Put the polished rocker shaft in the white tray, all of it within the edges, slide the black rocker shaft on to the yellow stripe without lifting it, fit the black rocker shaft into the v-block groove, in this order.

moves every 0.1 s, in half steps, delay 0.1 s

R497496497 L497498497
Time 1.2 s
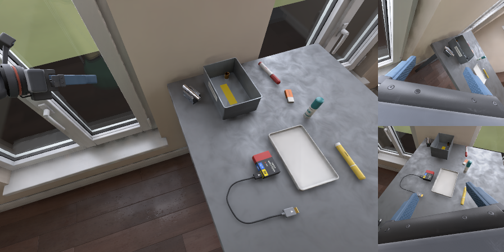C558 R601593264456558569573478565110e620612111 L425591343561556557580460454110e282609276

Le500492503
Le496474502
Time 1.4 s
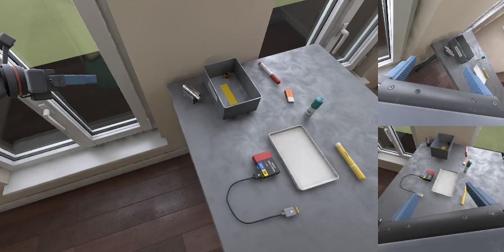C558 R601593264456558569573478565110e620612111 L425591343560556557580461454110e282609276

Le490464500
Le490462500
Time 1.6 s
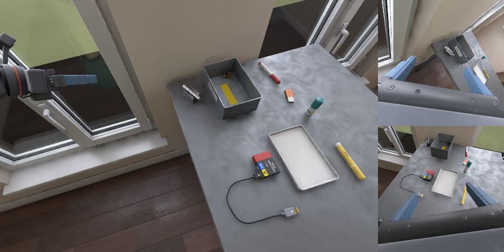C558 R601593264456558569573478565110e620612111 L426591343560556557580461454110e280604276

Le490462500
Le494464501
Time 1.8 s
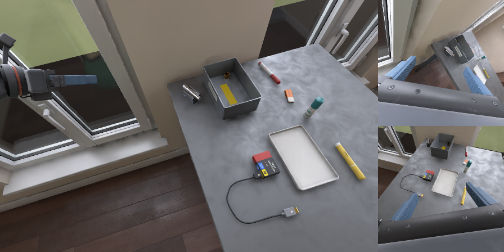C558 R601593264456558569573478565110e620613111 L426591343560556557580461454110e278600275

Le491466498
Le497466500
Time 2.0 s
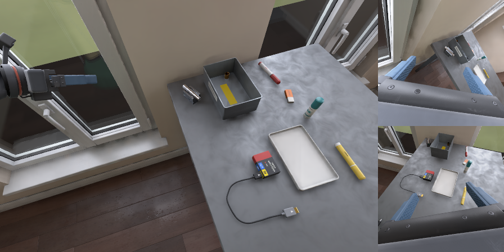C558 R601593264456558569573478565110e620612111 L426591343560556557580461454110e277596275

Le497468500
Le499470502
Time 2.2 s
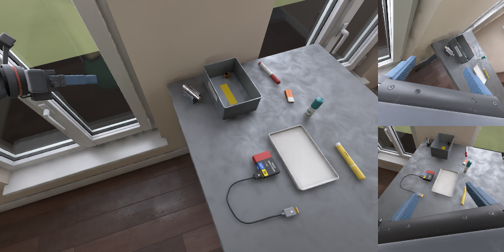C558 R601593264456558569573478565110e620612111 L425591343560556557580461454110e276592274

Le499470502
Le499472502
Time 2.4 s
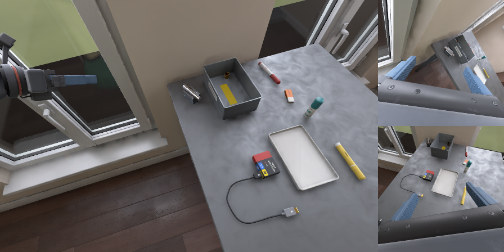C558 R601593264456558569573478565110e620612111 L425591343560556557580461454110e276590274

Le496470499
Le497474500
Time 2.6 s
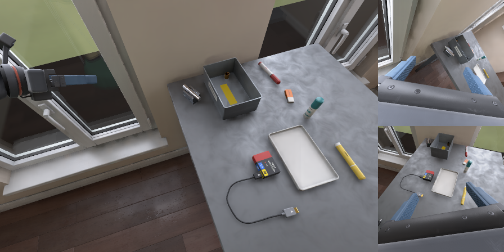C558 R601593264456558569573478565110e620612111 L425591343560556557580461454110e275585273

Le497476500
Re503490503 Le500476503
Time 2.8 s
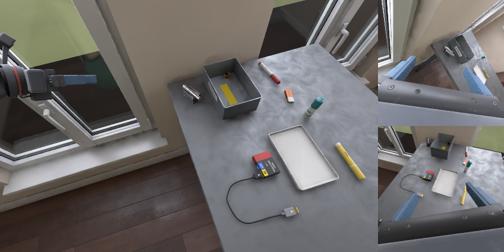C558 R601593264456558569573478565110e621613111 L425591343560556557580461454110e274583273

Le500470503
Le500478503
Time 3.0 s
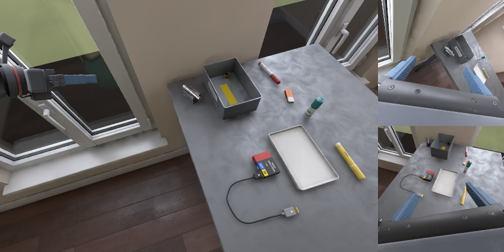C558 R601593264456558569573478565110e621612111 L425591343560556557580460454110e274581272

hold
hold
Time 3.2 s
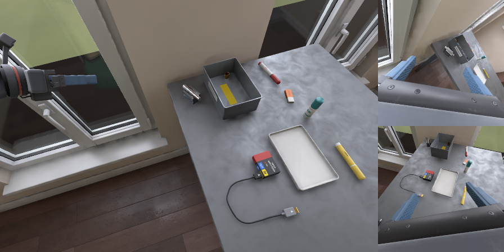C558 R601593264456558569573478565110e621613111 L425591343560556557580461454110e274578272

hold
hold
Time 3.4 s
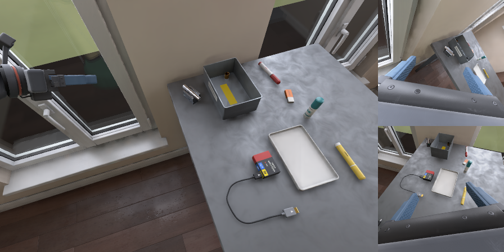C558 R601593264456558569573478565110e620612111 L425591343560556557580461454110e274578272

L505502504495494496500
L512506507491488492500
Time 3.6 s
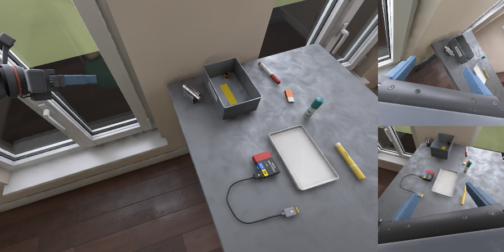C558 R601593264456558569573478565110e620612111 L426591343560556557580459456110e274578273

L520512511488482490500
L524514512484478487500
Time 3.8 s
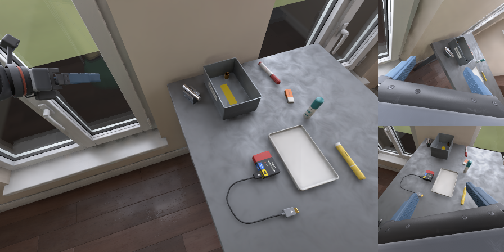C558 R601593264456558569573478565110e620612111 L428592344559557558581455463110e277579276

L527518514483474486500
L527518514481472485500
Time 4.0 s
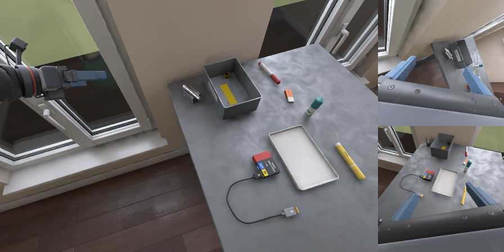C558 R601593264456558569573478565110e620612111 L431595346556558560581448474110e280580280

L530518514480470484500e545508547
L530518514479472485500
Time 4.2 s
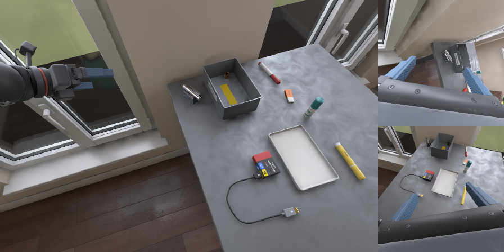C558 R601593264456558569573478565110e620612111 L435597348553559561580442487110e284581284

L530518514480472486500
L530520514481472485500
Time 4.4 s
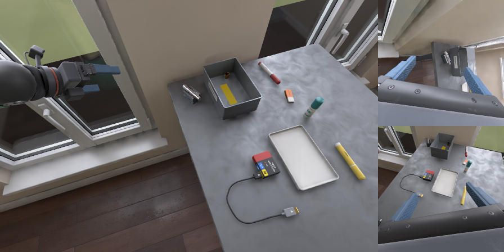C558 R601593264456558569573478565110e620612111 L438599349549561562578437500110e289582288

L528518513481472485500
L527518514480472484500
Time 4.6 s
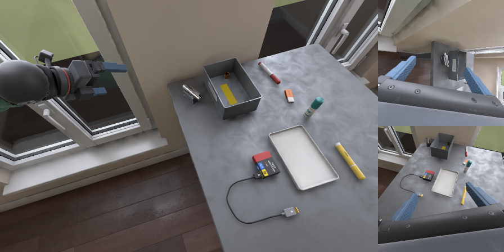C558 R601593264456558569573478565110e620612111 L441601351547563562574434512110e293584292

L530518514480472484500
L530520514480472486500
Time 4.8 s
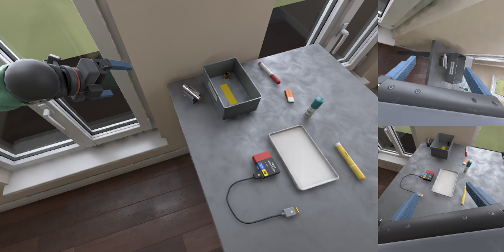C558 R601593264456558569573478565110e620612111 L444603352545564562569431522110e296585294

L530520514480472486500
L530518514480472484500
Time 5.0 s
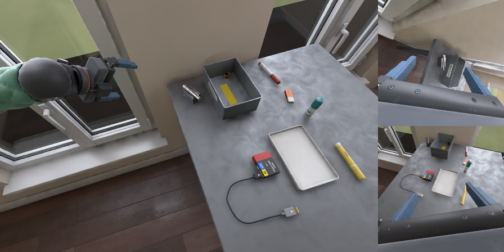C558 R601593264456558569573478565110e620612111 L448606354541568561561430537110e303587299

L531520512480470484500
L528518513481470485500
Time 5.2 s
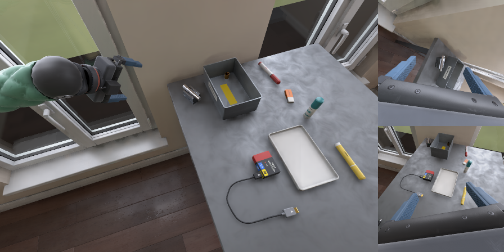C558 R601593264456558569573478565110e620612111 L452608356538570560552430548110e308590302

L531518512480472484500
L530518514480472484500e548518526
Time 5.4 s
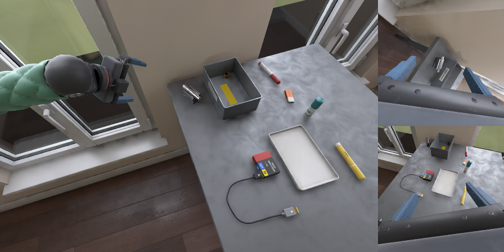C558 R601593264456558569573478565110e620612111 L455610357536572559542431559110e313592305

L531520512479472485500e553516527
L531520512480472486500e554520526
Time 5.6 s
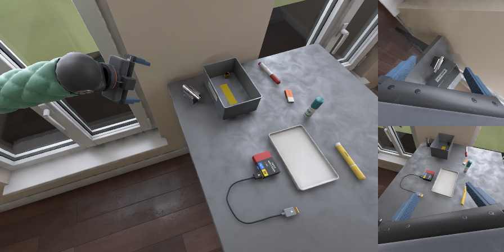C558 R601593264456558569573478565110e620612111 L458612359535574557534433566110e315592306

L531520512481472485500e549526522
L531520512480470484500e552522522
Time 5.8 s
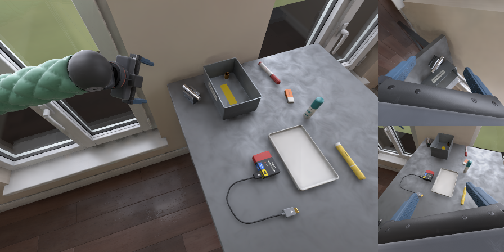C558 R601593264456558569573478565110e620612111 L462615360533577555524437574110e320594309

L530518511480472484500
L532518511480472484500
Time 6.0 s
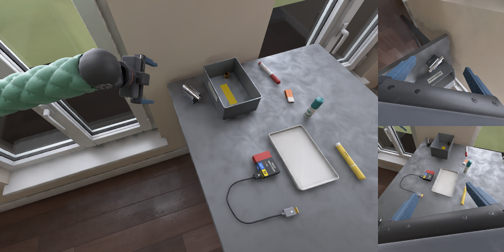C558 R601593264456558569573478565110e620612111 L465617361531579553512442580110e324596311

L531518512481472485500
L531518512481472485500
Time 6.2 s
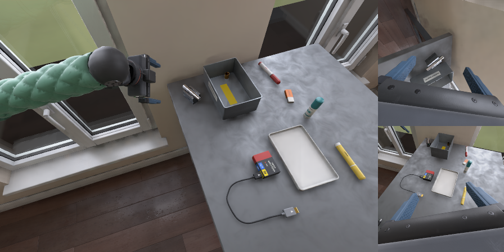C558 R601593264456558569573478565110e620612111 L470620363530582549497449586110e331600313

L531518512480472484500
L531518512479472485500
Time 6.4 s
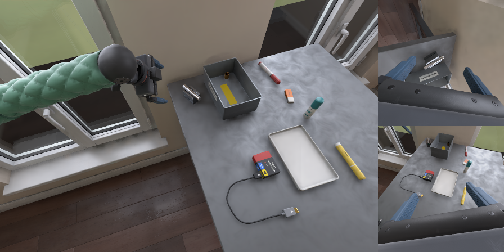C558 R601593264456558569573478565110e620612111 L473622365530583546485456589110e336603314

L532518511479472485500
L534518512481472485500
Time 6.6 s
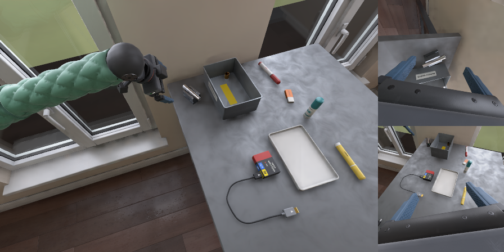C558 R601593264456558569573478565110e620612111 L477624366530585542474465590110e340605315

L532518511481472485500
L531518512480470484500
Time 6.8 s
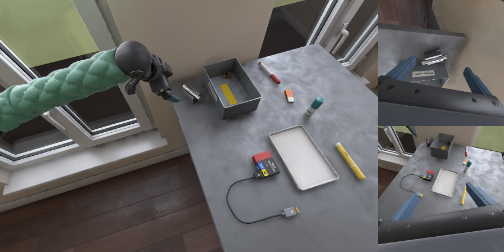C558 R601593264456558569573478565110e620612111 L481627367530587539463473589110e345608316

L533516514480470484500
L532518511481474485500
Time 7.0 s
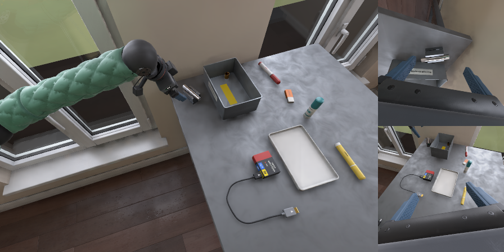C558 R601593264456558569573478565110e620612111 L484628369531588537454480586110e347609316

L529516508483476486500
L525512510484478487500
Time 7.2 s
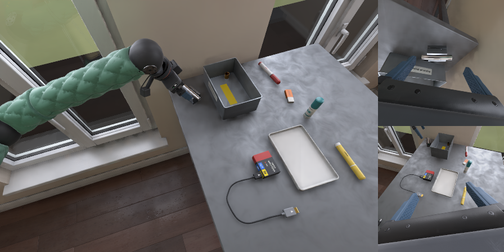C558 R601593264456558569573478565110e620613111 L488631370533589533443491582110e353614316

L519510508488482490500
L515508504491486492500
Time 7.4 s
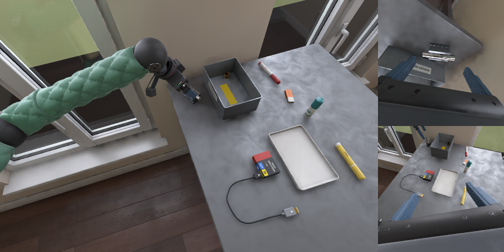C558 R601593264456558569573478565110e620612111 L490632371533589531438496579110e354614317

L506502502497492495500
L500498500
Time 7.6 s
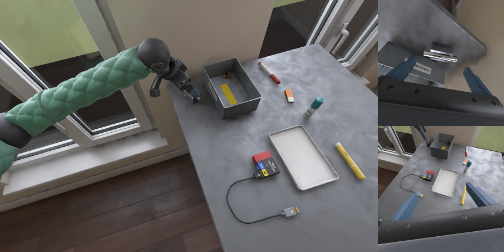C558 R601593264456558569573478565110e620613111 L492633372534589530435500576110e357616316

L498496499500500500500
L498496499
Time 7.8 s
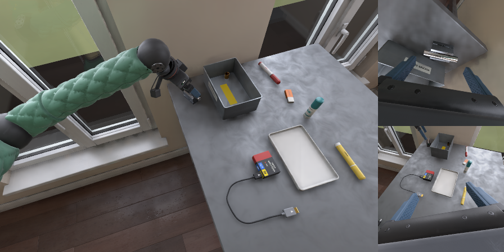C558 R601593264456558569573478565110e620613111 L492633372534589530434500576110e357616316

L498500499
L503512503e512502502
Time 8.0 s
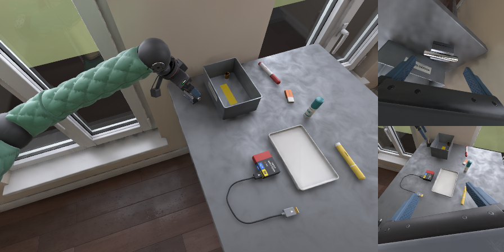C558 R601593264456558569573478565110e620613111 L492633372534589530435500576110e357616316

L508526509
L511536512
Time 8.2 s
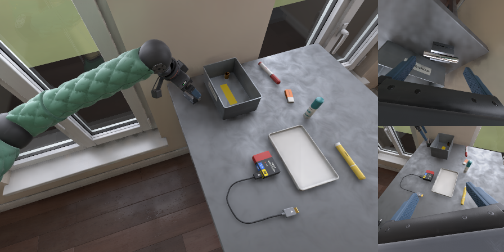C558 R601593264456558569573478565110e620613111 L493636372534589530435500576110e358617316

L512540510
L512532507
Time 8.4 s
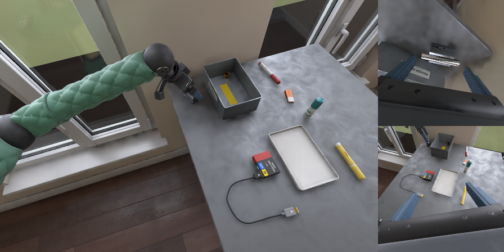C558 R601593264456558569573478565110e620612111 L495641374534589530435500576110e359619316

L508524506
L503512503
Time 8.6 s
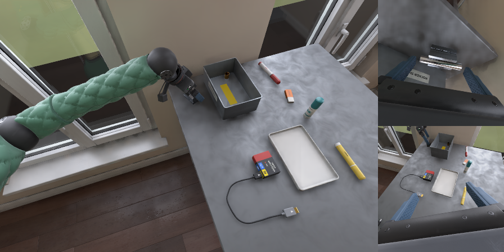C558 R601593264456558569573478565110e620613111 L496644375534589530435500576110e360620316

hold
hold
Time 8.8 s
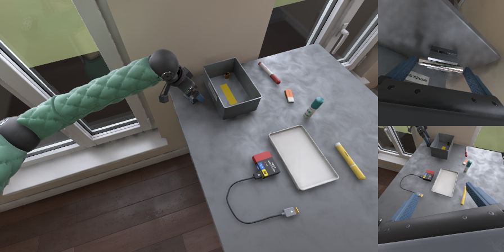C558 R601593264456558569573478565110e620613111 L496645375534589530435500576110e361621316

L497496500500500500460
L497496500500500500460
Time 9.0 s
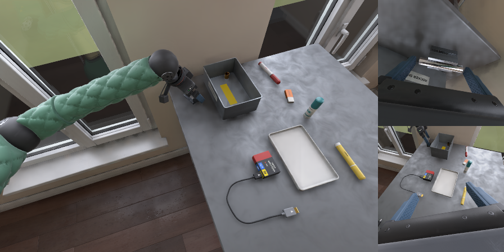C558 R601593264456558569573478565110e620613111 L496645375534589530435500576105e361620316

L498496499500500500460
L498496499500500500490
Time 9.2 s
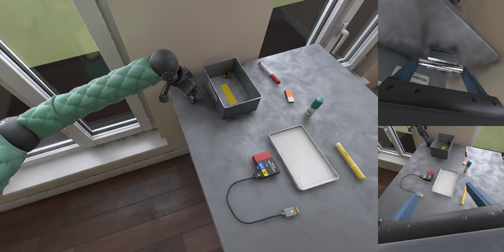C558 R601593264456558569573478565110e620613111 L496645375534589530435500576095e361620316

L498492499501500498490
L498476499501502498490
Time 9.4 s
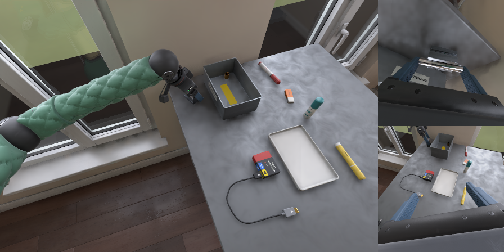C558 R601593264456558569573478565110e620613111 L496644375534589530435500576095e361620316

L500454497500504500500
L508428491500506500500
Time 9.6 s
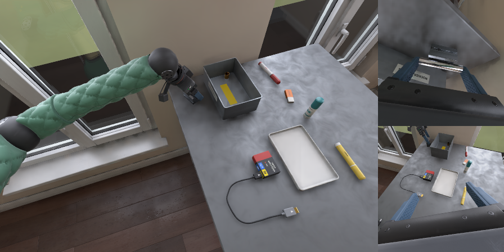C558 R601593264456558569573478565110e620613111 L496640375535589529436500577095e361619316

L522416479500510500500e531462515
L545424464500516500500e546462517
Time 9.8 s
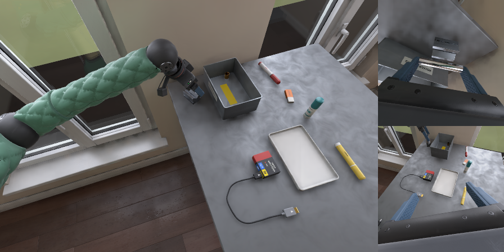C558 R601593264456558569573478565110e620613111 L498632373536589528438500579095e363615318

L567444449498520499500
L582470438500522500500
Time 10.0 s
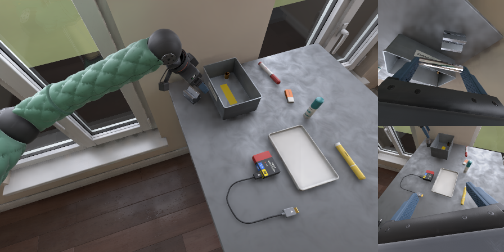C558 R601593264456558569573478565110e620613111 L506626368538589525444500583095e368611319

L585490437500520500500
L587498434500522500500
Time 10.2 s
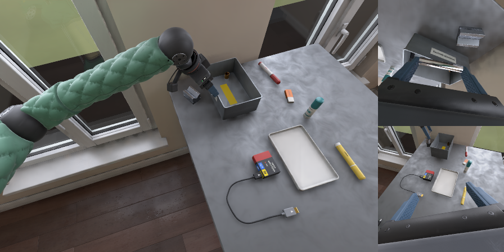C558 R601593264456558569573478565110e620612111 L515625361539589522451500587095e375612320

L586500433500522497500
R497496497 L583500433501522498500e574502498
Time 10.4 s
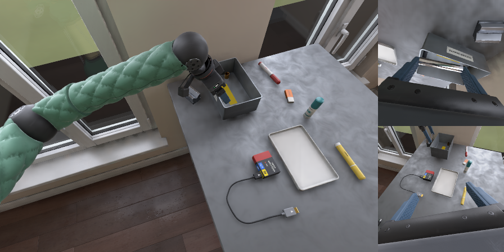C558 R601593264456558569573478565110e620612111 L524625354541589519458500591095e383612320

L586502433500522500500e581500496
L586500433500520500500e583502493
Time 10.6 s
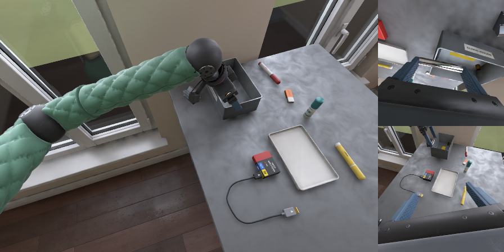C558 R601593264456558569573478565110e620612111 L533626347542589516466500594095e390612319

L587502431500522500500e586504490
L584500434501522498500e584500489
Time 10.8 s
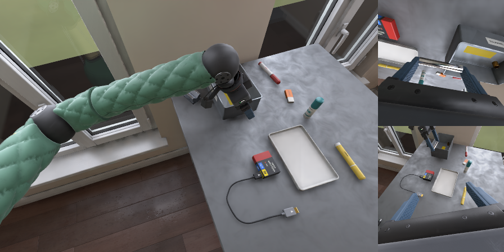C558 R601593264456558569573478565110e620612111 L543627340543589512473500596095e398612319

L586498433500522497500
L586498433498520499500
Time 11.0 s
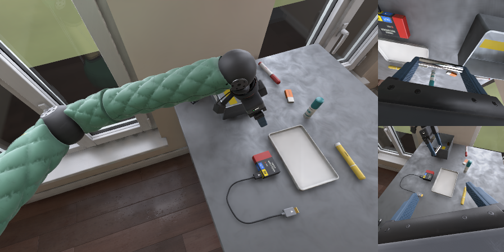C558 R601593264456558569573478565110e620612111 L552627333545589509481500598095e406612317

L584500434500520500500
L583502436501522498500
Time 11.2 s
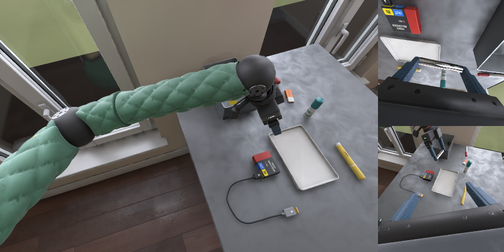C558 R601593264456558569573478565110e620612111 L562627326545589505488500599095e415611315

L583502433501522498500
L577508437500520500500e585496471
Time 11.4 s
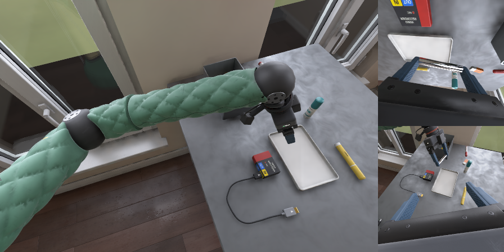C558 R601593264456558569573478565110e621612111 L571628319545589502497500600095e423612313

L572514443500520500500e579500469
L558530454501518498500e565512471
